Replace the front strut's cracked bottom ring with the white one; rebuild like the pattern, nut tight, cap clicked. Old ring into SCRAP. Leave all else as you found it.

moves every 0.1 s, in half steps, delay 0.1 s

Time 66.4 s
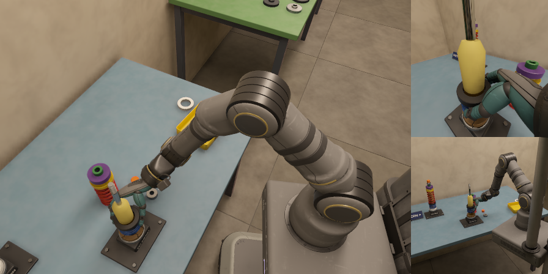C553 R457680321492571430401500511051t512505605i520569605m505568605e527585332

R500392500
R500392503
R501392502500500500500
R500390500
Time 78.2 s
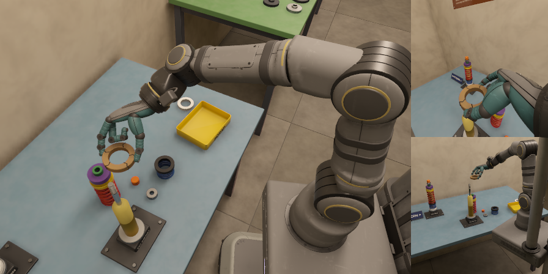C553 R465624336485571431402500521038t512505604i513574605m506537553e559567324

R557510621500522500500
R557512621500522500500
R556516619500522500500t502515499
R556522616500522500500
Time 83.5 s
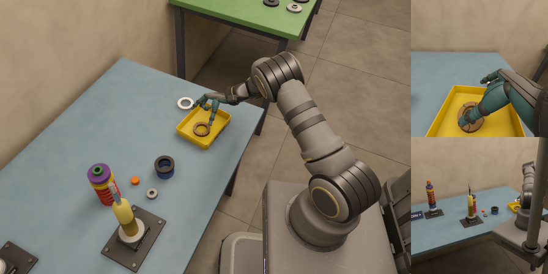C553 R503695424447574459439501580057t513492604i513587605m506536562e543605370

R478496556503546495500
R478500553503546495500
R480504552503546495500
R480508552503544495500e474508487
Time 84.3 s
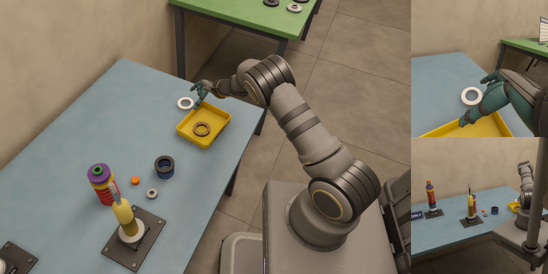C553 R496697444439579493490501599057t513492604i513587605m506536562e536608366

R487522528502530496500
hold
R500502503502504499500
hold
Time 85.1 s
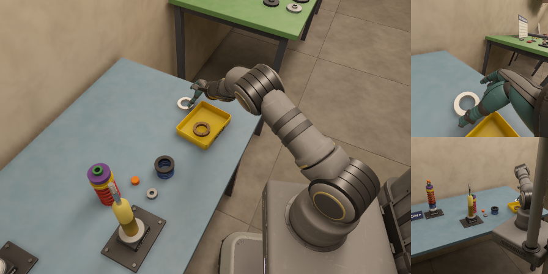C553 R494701449440580504506500600055t513493604i513585605m506536562e533612365

R474552503
R477548503t499504500i499496500
R484534502t499503500i499496500
R490522500
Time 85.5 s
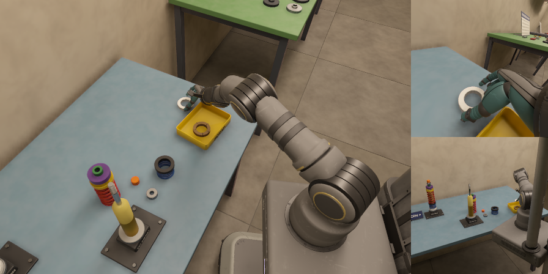C553 R489710450440580504506500600044t513500605i513578606m506536562e531620366

R494510499t500503500i500497500
Ri500497500
Ri500497500
Rt500502500i500497500
hold
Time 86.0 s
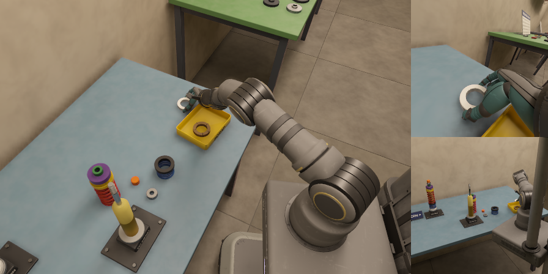C553 R489711450440580504506500600040t512502605i512574606m506536562e530622366

Rt501508500i501492500m500500498
Rt501513500i501487500m500500497
hold
Rt501513499i501486499m500500497
hold
Rm500500497
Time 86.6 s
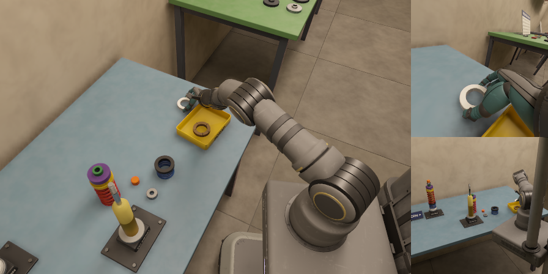C553 R489711450440580504506500600038t513503604i513573605m506536558e530622366

R500494500t500514500
R500470500
R500440500500498500500m500500497
R500406500500496500500
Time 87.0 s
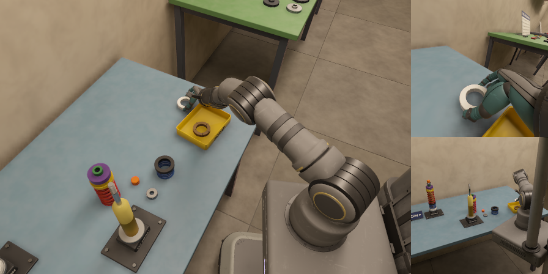C553 R489707450440580504506500600038t513503604i513572605m506536555e531618366

R500384500500492500500e540406496
R501370502500490500500
R500366500500488500500m500501499
R500366500500488500500
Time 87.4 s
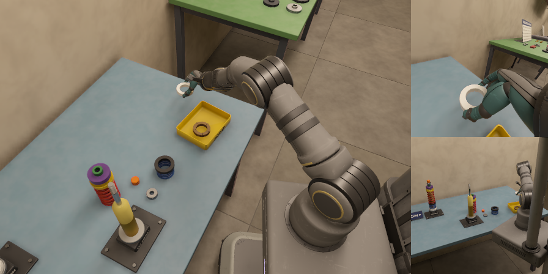C553 R489685450440580501501500600038t512503605i513572605m506537553e538602365

R500366500500488500500
R501368502499488498500
R500368500499488498500
R499370498499488498500
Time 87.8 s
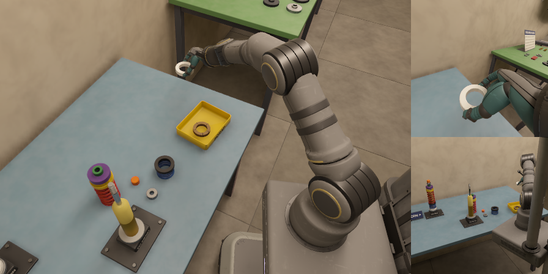C553 R489662450440580496494500600039t512503605i513572605m506537553e543590360

R498370494500488500500
R495372484500484500500
R491376466500480500500
R485394438500472500500
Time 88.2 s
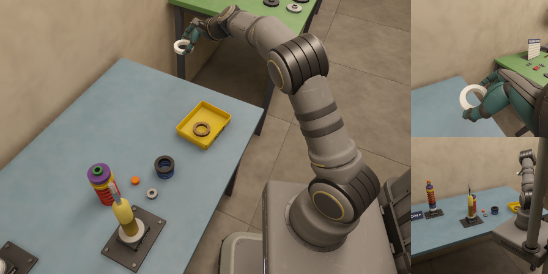C553 R488639447441580491485500599039t512503605i513572605m506537553e545584354

R479414415500468500500
R473444394500464500500
R468466382499462498500
R466484376499462498500
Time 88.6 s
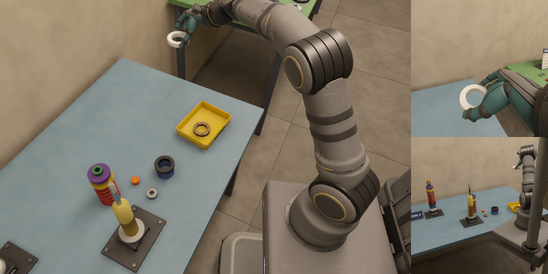C553 R484627430444580479465499594039t512503605i513572605m506537553e550576345

R467492374497462500500
R467496374498462501500
R467494374498462501500
R467494374500462500500t502514500
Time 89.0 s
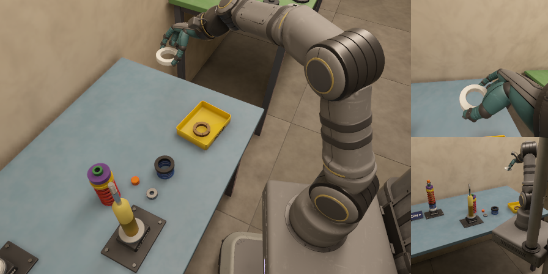C553 R479626407450580467444500583039t512503605i513572605m506537553e555570336

R467494374500462500500
R467496374500462500500
R467496374499462498500
R467494374499462498500
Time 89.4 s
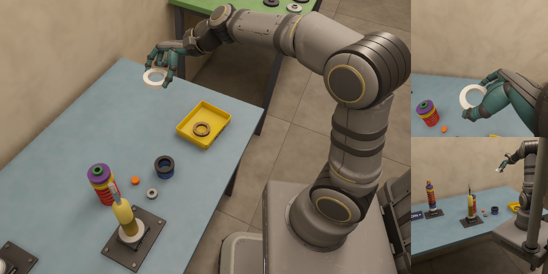C553 R473625384459580456427500568039t513503605i513572605m506537553e560567330

R465494375499462498500
R466494376500462500500
R467494374500462500500
R467494374500462500500
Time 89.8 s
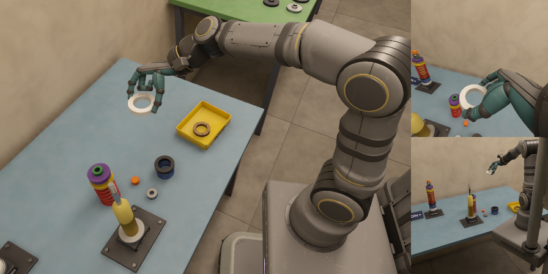C553 R467624361470580448413500550039t514503605i513572605m506537553e562566325

R467494374498464501500
R465496375497464500500
R467496374497464500500
R466500376500464500500
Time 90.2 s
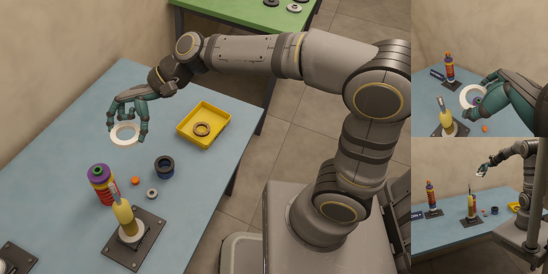C553 R462623339483580442404500529039t514503605i513572605m506537553e561566323

R468508385500466500500
R476528415500474500500
R485544448500484500500
R494540479
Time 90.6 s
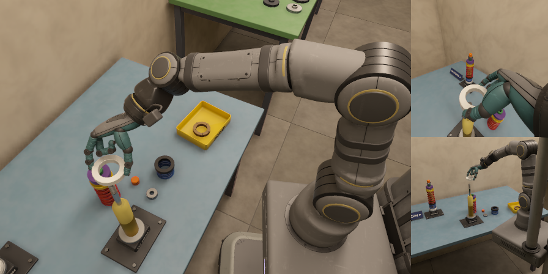C553 R458627322493580441401500512039t514503605i513572605m506537553e557567323

Rt500514500
hold
hold
hold
hold
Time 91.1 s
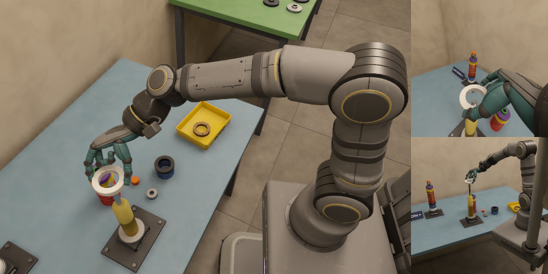C553 R458630321493580441401500511039t513503605i513572605m506537553e556567323

R500528500
R498558501
R498582501
R497588502
R498586501
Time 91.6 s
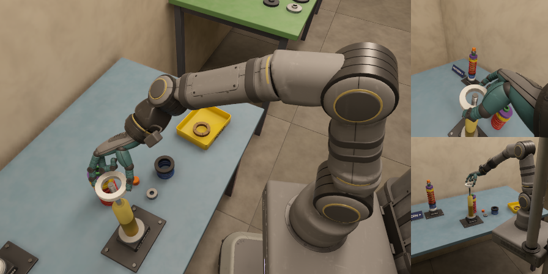C553 R457640321493580441401500511039t513503605i513572605m506537553e552569325

R500584500
R498574501
R500570500
R498570501
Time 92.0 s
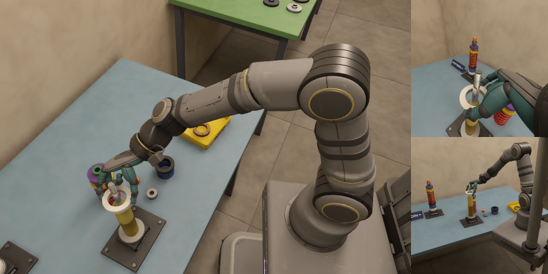C553 R457654321493580441401500512039t513503605i513572605m506537553e545572328

R500578500e457526513
R500588503
R501596502
R501600502
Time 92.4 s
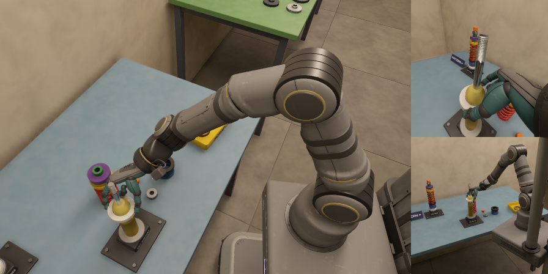C553 R457669321493580440401500511039t513503605i513572605m506537553e537578331

R500600500
R500598500
R498594501
R501578502
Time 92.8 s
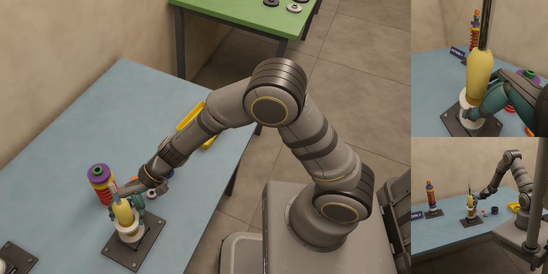C553 R457686321493580440401500511039t513503605i513572605m506537553e528587336

R500560500
R500534500
hold
hold
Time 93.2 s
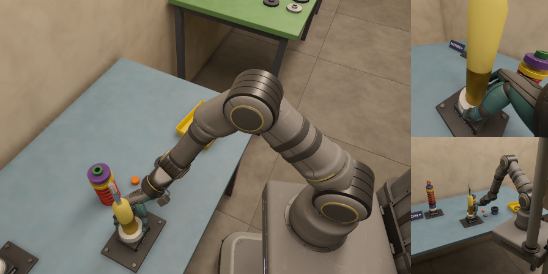C553 R457697321493580441401500511039t513503605i513572605m506537553e524593338

hold
R503498500t500511500i501491500
Rt500504500i500497500
Rt500499500i500501500
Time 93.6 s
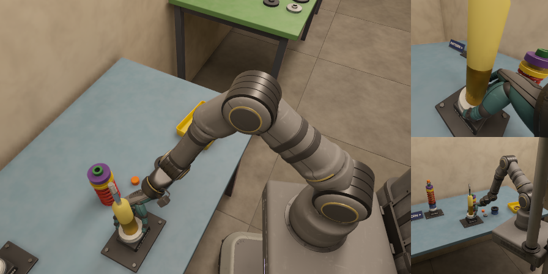C553 R457697321493580441401500512039t513503605i513573605m506537553e524592338

Rt500498500i500501500
Rt500498500i500501500
R501498502t500498500i500502500
Rt500495500i500507500m500500502
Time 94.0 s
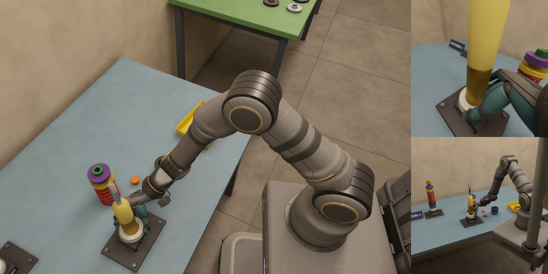C553 R458697321493580441401500512043t513500604i513575605m506537553e524592338

R501498504t500490499i500512499m500500505
R501488524t500491499i500512499
R503476549t500494499m500500505
R510468574500502500500m500500505
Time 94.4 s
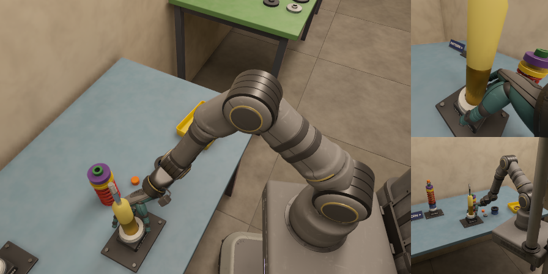C553 R458695323493580441401500512059t513491604i513588604m506537557e525591339

R520470586497506500500m500499504
R534480601496514501500
R545490612494522502500
R553500619494526502500
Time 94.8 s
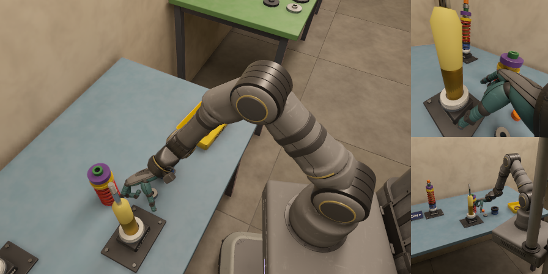C553 R462691339490579440401500517059t513490603i513588604m506536562e529590344

R554502620492528503500
R555504622492528503500
R557504621492528503500
R557504621491526502500
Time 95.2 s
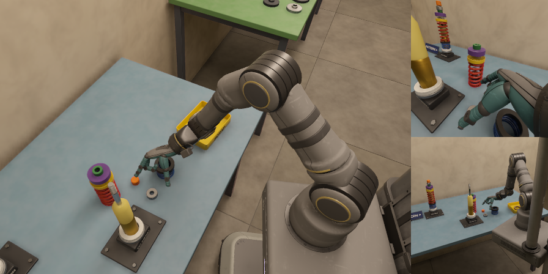C553 R471691360478576439406499533059t513490603i513588604m506536562e534591352

R556506619491526502500
R552514614492528503500
R548526602494528502500
R532548569494524502500
